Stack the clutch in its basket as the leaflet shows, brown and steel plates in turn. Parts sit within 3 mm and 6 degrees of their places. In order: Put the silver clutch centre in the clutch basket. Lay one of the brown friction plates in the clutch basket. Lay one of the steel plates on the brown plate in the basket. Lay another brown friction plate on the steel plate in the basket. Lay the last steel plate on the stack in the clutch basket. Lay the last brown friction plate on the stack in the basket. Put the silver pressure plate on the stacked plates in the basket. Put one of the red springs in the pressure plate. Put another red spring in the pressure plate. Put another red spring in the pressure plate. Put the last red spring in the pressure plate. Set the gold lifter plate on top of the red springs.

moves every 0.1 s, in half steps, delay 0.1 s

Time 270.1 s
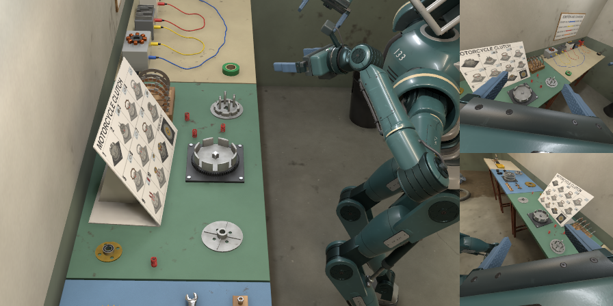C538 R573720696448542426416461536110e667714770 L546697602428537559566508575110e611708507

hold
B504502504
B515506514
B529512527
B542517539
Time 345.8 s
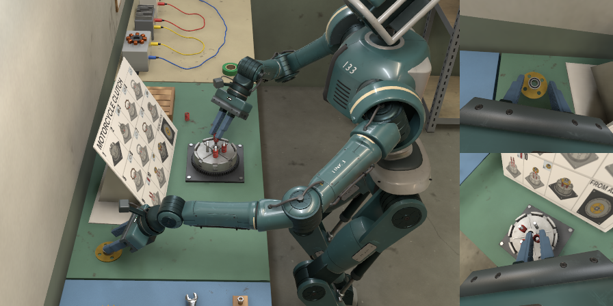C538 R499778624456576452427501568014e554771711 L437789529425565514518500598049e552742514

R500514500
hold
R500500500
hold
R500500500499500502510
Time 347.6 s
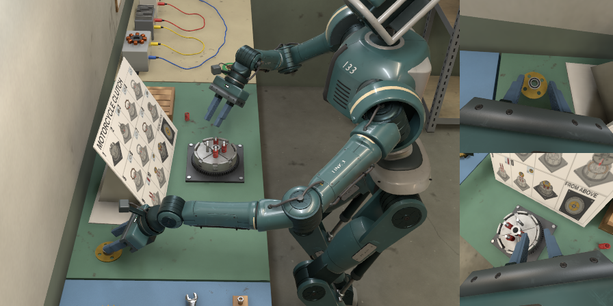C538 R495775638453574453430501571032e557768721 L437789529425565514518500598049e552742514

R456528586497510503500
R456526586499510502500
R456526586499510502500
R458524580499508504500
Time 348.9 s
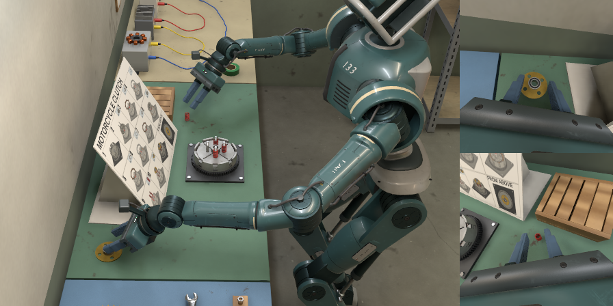C538 R476786674444572458440501580032e570762736 L437789529425565514518500598049e552742514

R492530493
R490536492500500500494
R492530493
R495518496
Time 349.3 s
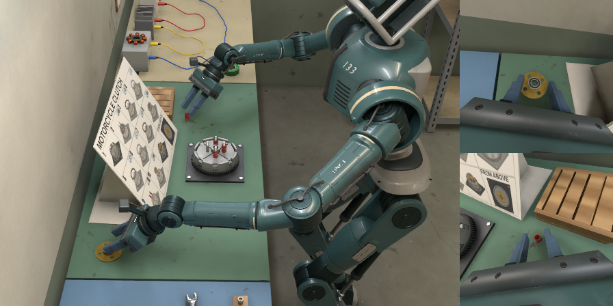C538 R474793672445572457440501580032e569765733 L437789529425565514518500598049e552742514

R496510499
hold
hold
R500498500500500500485
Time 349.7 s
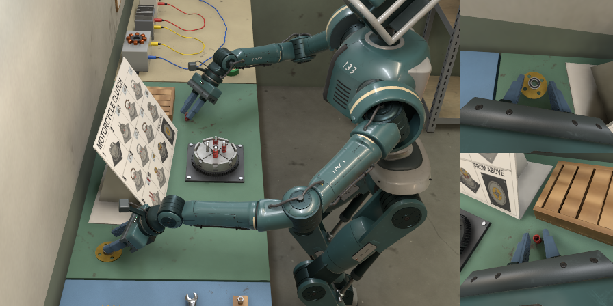C538 R474795672445572458440501580026e569766733 L437789529425565514518500598049e552742514

hold
hold
hold
R500498500
R501490496500500500495
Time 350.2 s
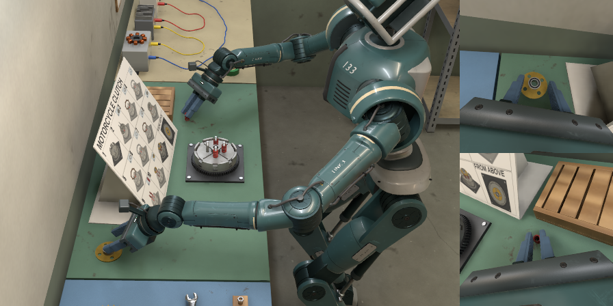C538 R474795672445572458440501580015e569765733 L437789529425565514518500598049e552742514

R504478491
R509466476500498500500
R515456456500496500500
R522454433500494500500
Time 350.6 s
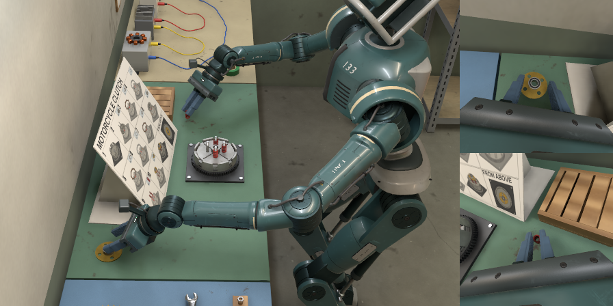C538 R475790669445571457440501580014e568765733 L437789529425565514518500598049e552742514

R528454417498492499500
R530456413498492499500
R531458411497492501500
R531458409497492501500
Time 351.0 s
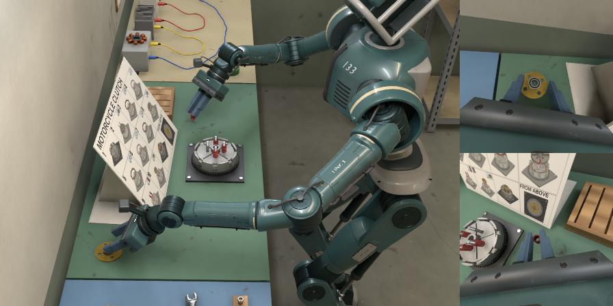C538 R481780653447571454436502577014e561766727 L437789529425565514518500598049e552742514

R531460409499490502500
R532466407500490500500
R531474409500492500500
R529490421501492498500
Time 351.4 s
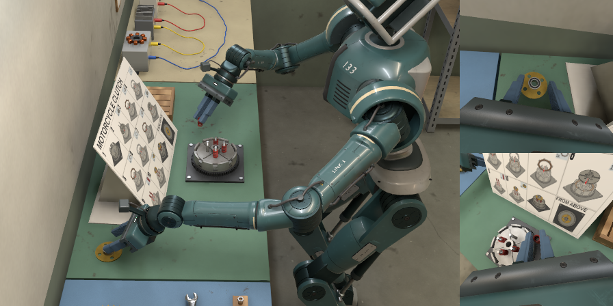C538 R488771633450570450431502572014e553767716 L437789529425565514518500598049e552742514

R526502435503494499500
R517508457503496499500
R509510478e500510478
R503508493
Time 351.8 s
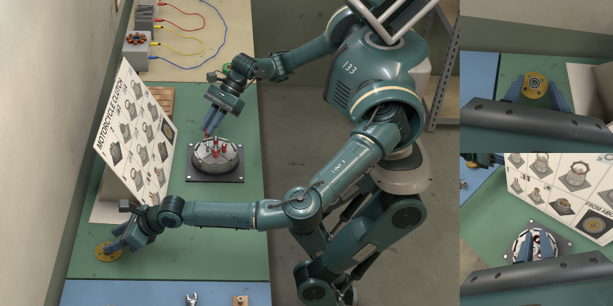C538 R493771618453572449428501569014e548769705 L437789529425565514518500598049e552742514

hold
hold
R500504500
R500508500500498500500
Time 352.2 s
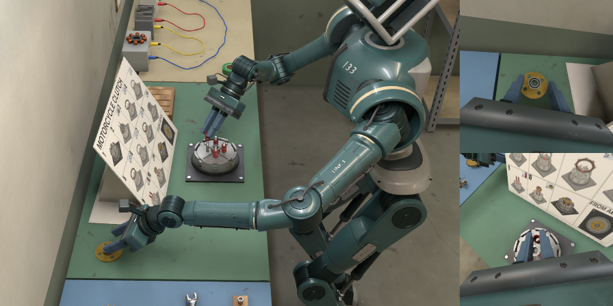C538 R493772618453572449427501569014e548770705 L437789529425565514518500598049e552742514

R499514502
R499522502
R500530500
R500536500502500501500
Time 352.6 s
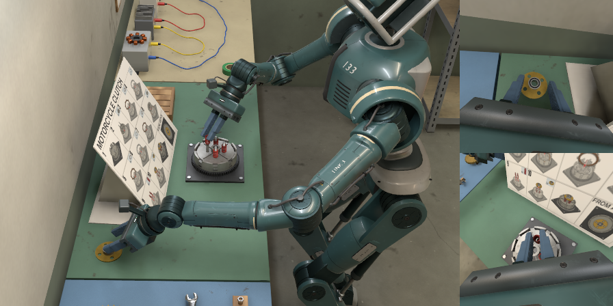C538 R493776617453572448427501568015e550771706 L437789529425565514518500598049e552742514

R499532502
R500528500
R500512500
hold
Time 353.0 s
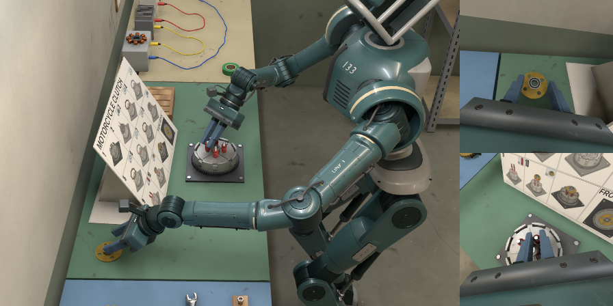C538 R493782618453572449427501568014e552773706 L437789529425565514518500598049e552742514

R500500500
hold
R500500500500500500510
R500500500500500500508
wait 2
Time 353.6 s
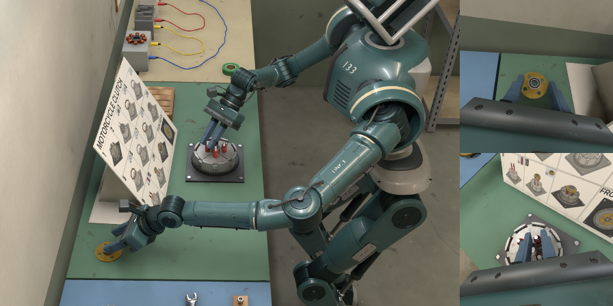C538 R493782618453572449427501568022e553773706 L437789529425565514518500598049e552742514

R502498501
R504488501 L496506500
R504476506 L491514501
R509462516500502500500 L488524502
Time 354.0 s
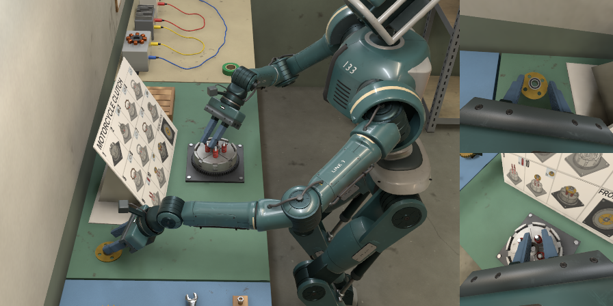C538 R494780618453572449427501568022e552773706 L436790529425565514518500598049e552742515

R515452534500506500538 L487530501499500502492
R519460557498510499500 L488526502
R521476577498514499500 L493516502500498500473
R526488592497518501500 L497506501
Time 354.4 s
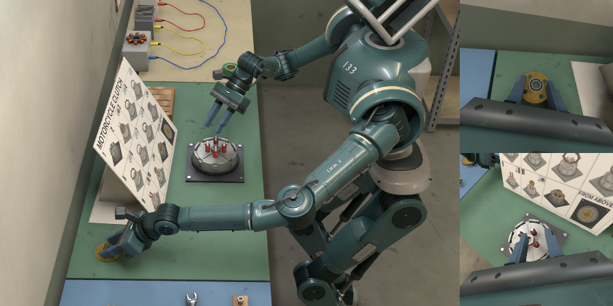C538 R498771630449572452432501573043e555770715 L433796529425564514518500598032e549745520

R528494599499520502500
R524498598499520502500
R521498588499520502500
R517498567499516502500
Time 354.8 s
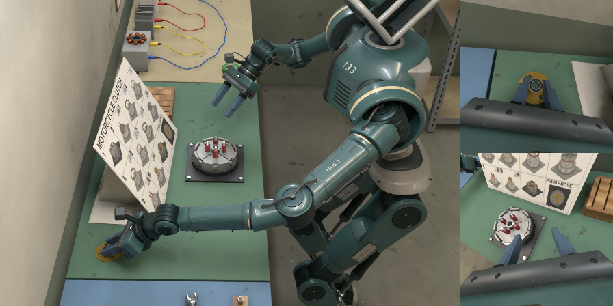C538 R503770651441570459444501583060e568766732 L433796529425564514518500598028e548745520

R511500543500508500500 L500498500
R503500519 L502490501498500499500
R500500504500502500500 L507478503
R500500500 L525462508494500498500
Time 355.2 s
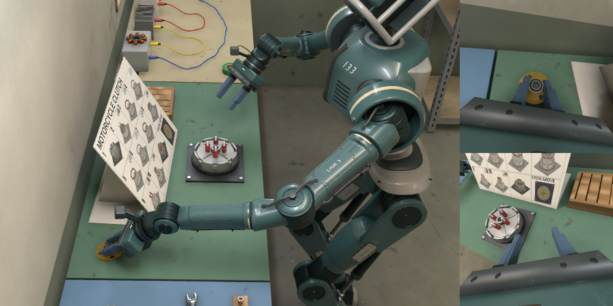C538 R505770657440570461447502585060e573764736 L434794529425565513518501598028e549745519

L545452516491498496500
L565450526489496496500
L579454535487498495500
L585456540487500495500
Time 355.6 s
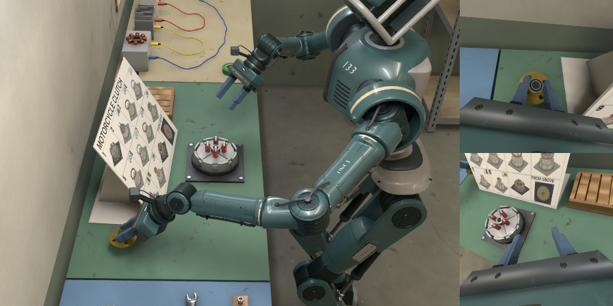C538 R505770657440570462448502585060e573764736 L445785534427568507516507598028e556740510

L583458545491502496500
L578460552495506496500
L575462562497512497500
L570468573500516496500
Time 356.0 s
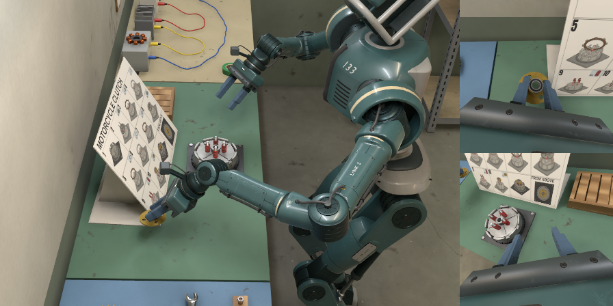C538 R505770657440570462448501585060e573764736 L465775546429570505520513597028e566735501

L565474581501516496500e507488492
L556480588504518495500e496492500
L549486594506520496500e486502509
L545490599506518496500e474506518
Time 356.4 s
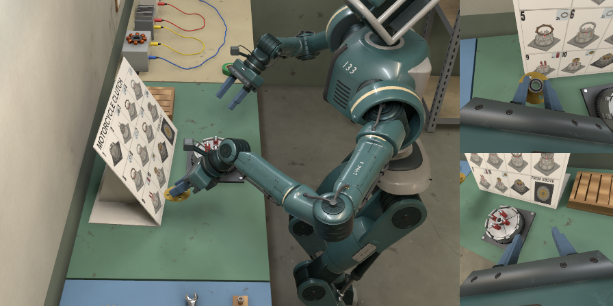C538 R505770657440570462448501585060e573764736 L476771562432572514531511594028e567733500

L542492600504516495500
L540492601504516495500
L538494601504516495500
L536498600505516498500
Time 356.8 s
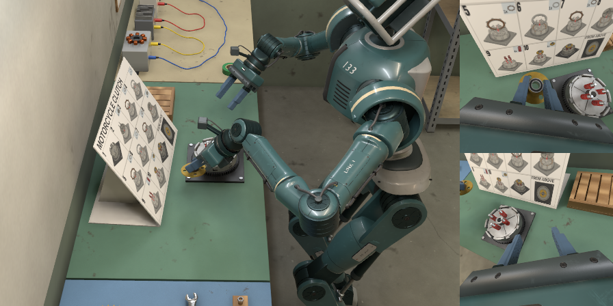C538 R505770657440570462448501585060e573765736 L485769584436573525543507590028e560735505

L535498602508514501500
L535502602511514504500e464522544
L534504599512516507500e468522543
L530508587512516509500
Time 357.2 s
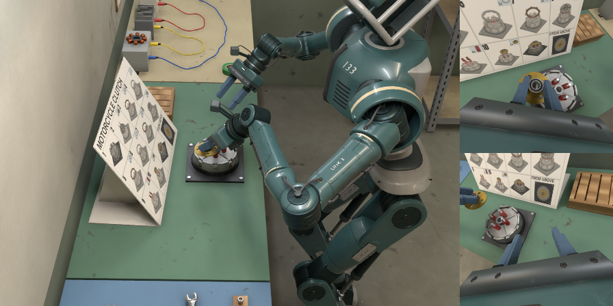C538 R505770657440570462448501585060e573765736 L493770606439570536553503585028e551740514

L525512572510512508500
L516512547507508505500
L508510524504504501500
L503506508502502501500
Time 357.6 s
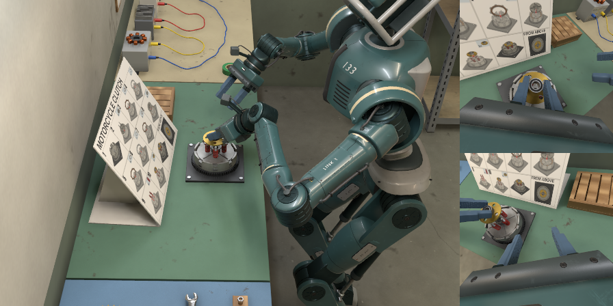C538 R505770657440570462448501585060e573765736 L497772620439565545559500580028e547746522

hold
L500500500
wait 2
L500502500
L502506501498500499500
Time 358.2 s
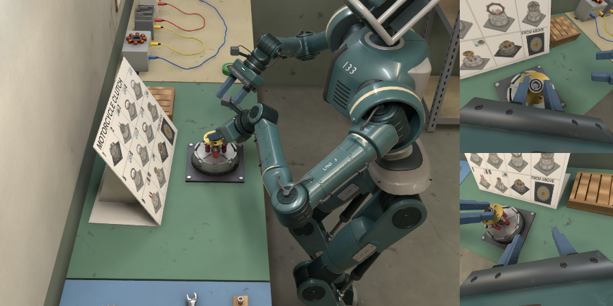C538 R505770657440570462448501585060e573765736 L498773620439565546560500580028e547747522

L502508501
L502510501
L502512501
L500512500
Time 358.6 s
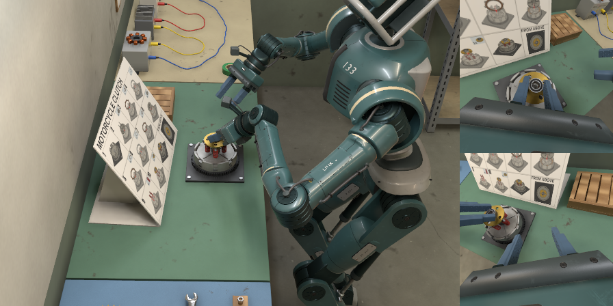C538 R505770657440570462448501585060e573765736 L498775621439565545560500580028e547748523

L500510500
L500510500
L500510500
L500510500
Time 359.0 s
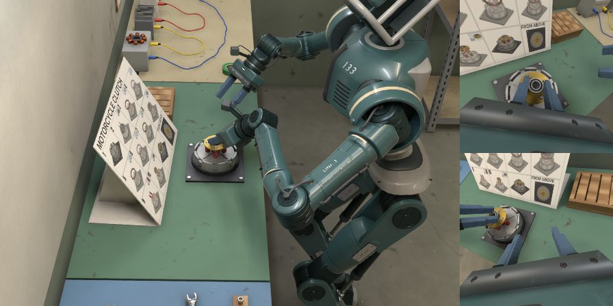C538 R505770657440570462448501585060e573765736 L498778621439565545560500580028e548750523

L500510500
hold
hold
L500504500500498500510
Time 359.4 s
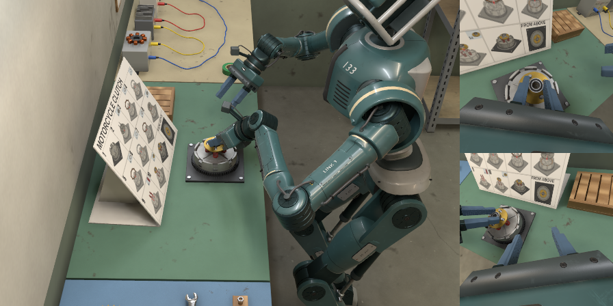C538 R505770657440570462448501585060e573765736 L498779621439565545560501580028e548750523

L500504500500498500509
hold
hold
L503498499
L503490497
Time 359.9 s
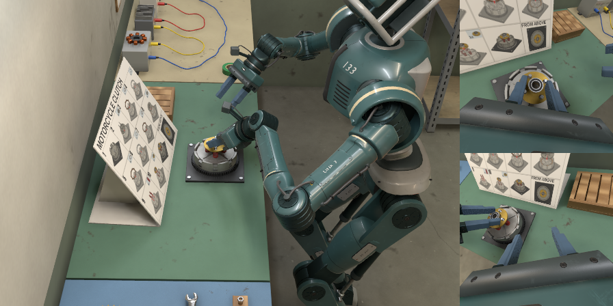C538 R505770657440570462448501585060e573765736 L498779621438565545559500581037e549751523

L506480490
L512470475498498499500
L515468456499496497523e515468463
L517476436497494497500
